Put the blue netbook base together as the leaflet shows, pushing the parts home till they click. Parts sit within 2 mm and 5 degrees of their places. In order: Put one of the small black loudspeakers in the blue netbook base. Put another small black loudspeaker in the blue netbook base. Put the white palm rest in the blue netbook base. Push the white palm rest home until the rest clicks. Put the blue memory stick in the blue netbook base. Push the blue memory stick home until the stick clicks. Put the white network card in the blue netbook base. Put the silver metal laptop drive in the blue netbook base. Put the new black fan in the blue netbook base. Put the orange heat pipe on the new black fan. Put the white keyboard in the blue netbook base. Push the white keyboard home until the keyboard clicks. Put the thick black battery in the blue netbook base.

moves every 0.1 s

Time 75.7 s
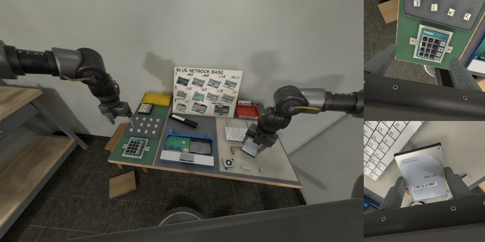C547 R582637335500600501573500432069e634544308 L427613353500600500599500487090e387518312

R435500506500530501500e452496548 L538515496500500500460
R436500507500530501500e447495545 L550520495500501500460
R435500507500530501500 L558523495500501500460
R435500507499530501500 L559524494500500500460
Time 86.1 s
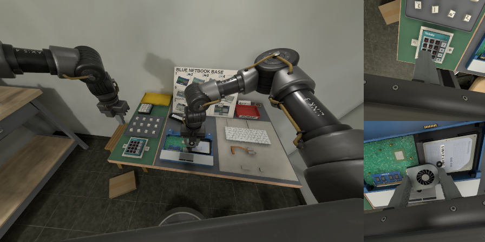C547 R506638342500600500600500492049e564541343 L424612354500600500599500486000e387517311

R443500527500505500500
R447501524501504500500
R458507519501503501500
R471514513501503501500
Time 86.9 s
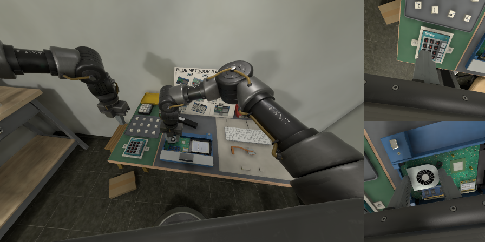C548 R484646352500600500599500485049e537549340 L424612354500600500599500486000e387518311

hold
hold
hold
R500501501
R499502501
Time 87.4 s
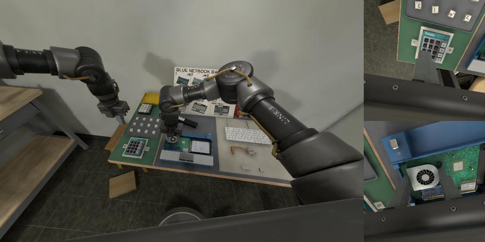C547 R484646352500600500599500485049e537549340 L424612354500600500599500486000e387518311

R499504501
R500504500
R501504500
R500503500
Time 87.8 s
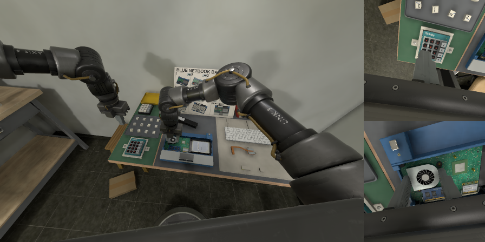C547 R484647352500600500599500485049e537550340 L424612354500600500599500486000e387518312

hold
R500501500
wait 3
R500501500
R500502500500500500510
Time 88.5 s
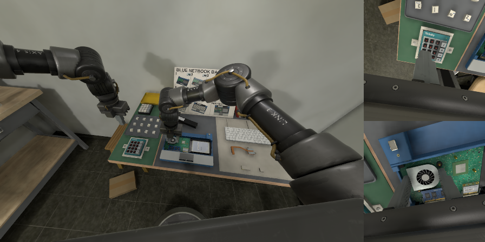C547 R484648352500600500599500485049e537551340 L424612354500600500599500486000e387518312

R500502500500500500507
hold
hold
R501498500
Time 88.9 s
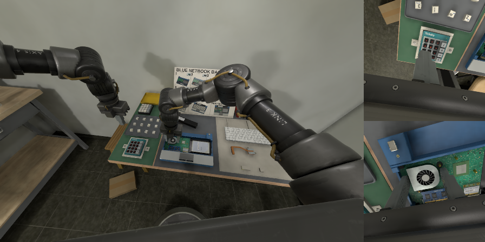C548 R484649352500600500599500485056e537551340 L424612354500600500599500486000e387518311

R501487500
R505477499500501500500
R520475497500507500500
R537481494500515500490
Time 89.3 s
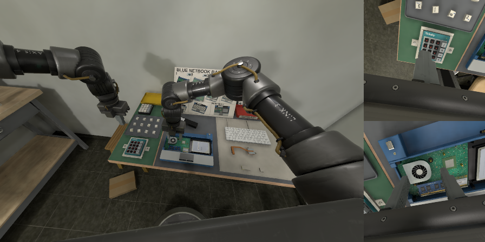C547 R489641352500600500598500479056e542546341 L424612354500600500599500486000e387518312

R554490492500522500500
R563497490500525500500
R567500489499526500500e564499500
R566500489499526500500
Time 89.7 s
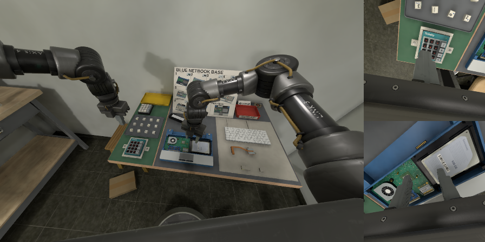C548 R511639348499600500587501450046e566545343 L424612354500600500599500486000e387518311

R565500489499527499500
R566501488499527499500
R566501489500526500500
R567501489500526500500
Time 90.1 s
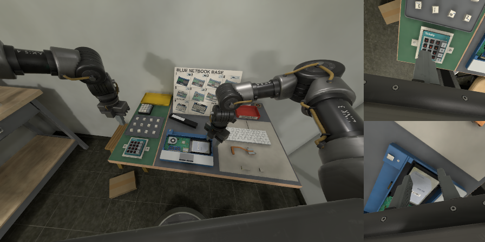C548 R541639343499600501558501419046e593546337 L424613354500600500599500486000e387518311

R567500489499527500500e561499471
R566500489499527499500e559499467
R566500489500527499500e557499462
R565500489500526500500
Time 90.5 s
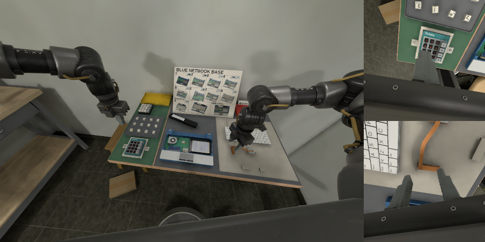C548 R568639338500600500524500403046e618546323 L424612354500600500599500486000e387518311

R562499490500524500500
R557500490499522500500
R542500493500517499500
R527500496500511499500
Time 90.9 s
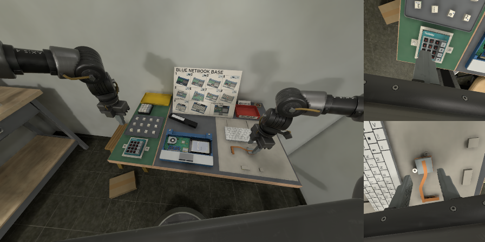C547 R587639335499600500497500400046e635547306 L424612354500600500599500486000e386518312

R512500498500505499500
R504500500
R500500500
R500500500500500500500
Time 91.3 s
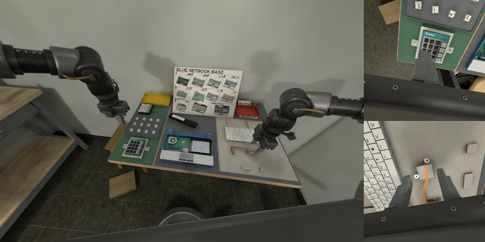C548 R591639334500600500493500400046e637548304 L424612354500600500599500486000e387518311

hold
R500504500
R500513499
R500518499
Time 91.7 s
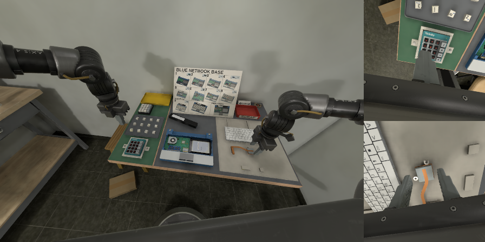C547 R591641334500600500493500400046e637549304 L424612354500600500599500486000e387518312

R500518500500501500500e497505504
R500513500
hold
hold
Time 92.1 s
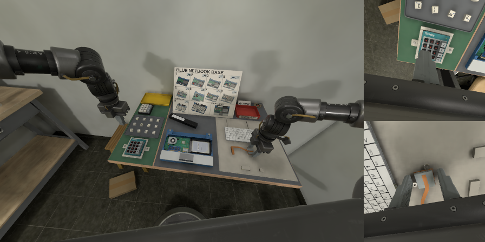C548 R591647334500600500492500400046e636551305 L424613354500600500599500486000e387518312

hold
hold
R500500500500500500460
R500500500500500500460
R500500500500500500460
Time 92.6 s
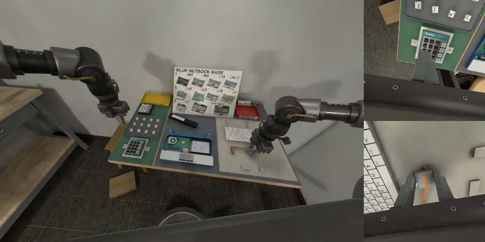C547 R591647334500600500492500400033e636551305 L424612354500600500599500486000e387518312

R500500500500500500466
R500498500
R500488500
R497478500
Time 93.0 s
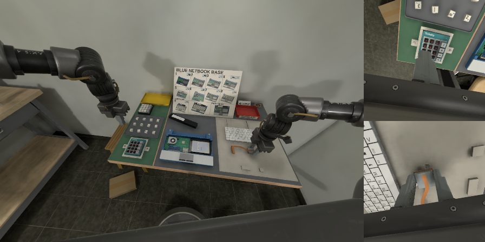C548 R591646334500600500492500400033e636550305 L424612354500600500599500486000e387518311

R483474502
R467477505
R451486509500501500500
R441495511e456487544
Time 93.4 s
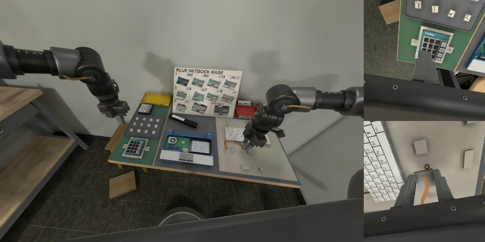C547 R576637337500600500491500400033e630546313 L424612354500600500599500486000e387518312

R436500511499501500500e446486547
R437499511500501500500e443489542
R437499510500502501500e442495536
R436499510e442499531
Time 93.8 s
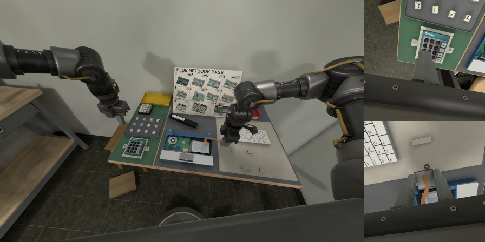C547 R550637341500600500489500401033e607542330 L424613354500600500599500486000e387518312

R436500510500501501500
R437500510500501500500
R436499511500501500500
R437499510
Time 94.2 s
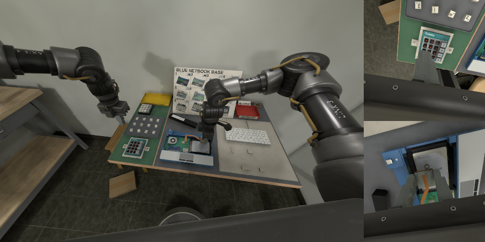C548 R524637346500600499487499401033e582543340 L424612354500600500599500486000e387518311

R439500509500501501500e442501509
R444501509501502501500
R457507508
R470515505
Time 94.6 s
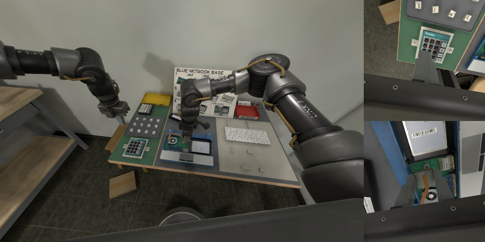C547 R503639349500600500486500401033e560545343 L424613354500600500599500486000e387518312

R485519503
R494518501500500500500
R500511500
hold
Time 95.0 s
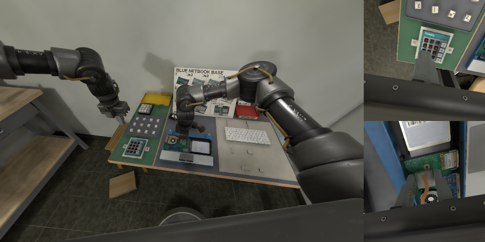C548 R500645350500600500486500401033e555550343 L424613354500600500599500486000e387518312

hold
hold
R500503500
R501507500
R501507500
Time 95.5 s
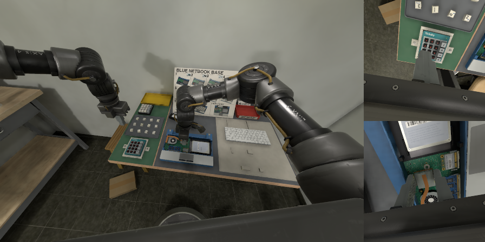C547 R501646350500600500485500401033e555551343 L424613354500600500599500486000e387518312

R500505500
hold
R500501500501500500500
hold
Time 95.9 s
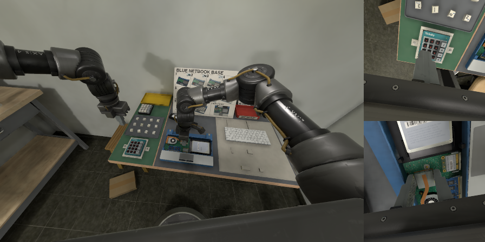C547 R501647350500600500485500401033e555552343 L424613354500600500599500486000e387518312

hold
R500502500
R500505500
R500507500
R500509500
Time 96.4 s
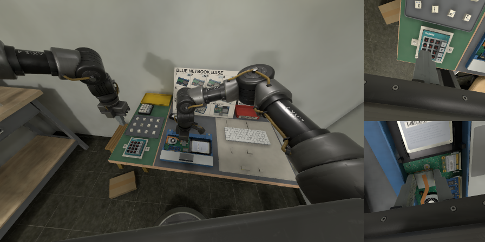C547 R501648350500600500485500401033e555552343 L424613354500600500599500486000e387518312

R500510500
R500509500
R500503500
R500499500
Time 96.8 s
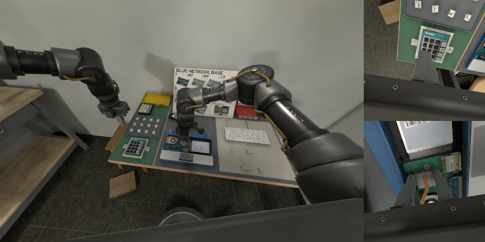C547 R501648350500600500485500401033e555552343 L424613354500600500599500486000e387518312

R500498500
hold
hold
hold
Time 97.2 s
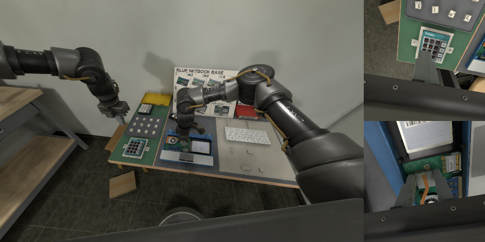C548 R501648350500600500485500401033e555552343 L424613354500600500599500486000e387518311

hold
R500500500
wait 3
R500500500500500500510
R500500500500500500507
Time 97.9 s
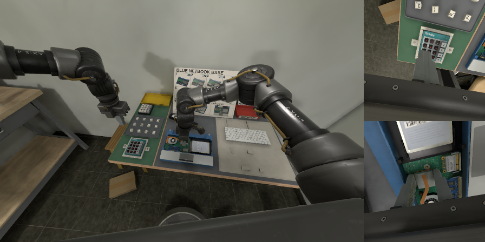C547 R501648350500600500485500401033e555552343 L424613354500600500599500486000e387518312

hold
hold
R501495499
R502484499
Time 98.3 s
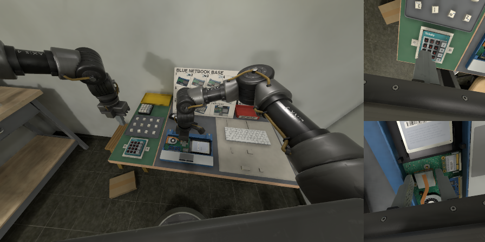C548 R501647350500600500485500401040e555552343 L424613354500600500599500486000e387518312

R511477501
R530480504
R548488506500500500540
R560496508499500500540
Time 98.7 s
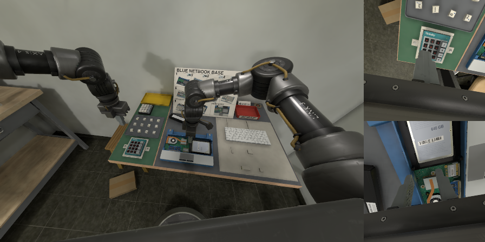C547 R509640351500600501485501401040e567547343 L424613354500600500599500486000e387518312

R564500508499500500540e558493492
R565501508500500500540
R564500508500500500540
R563501507500500500532
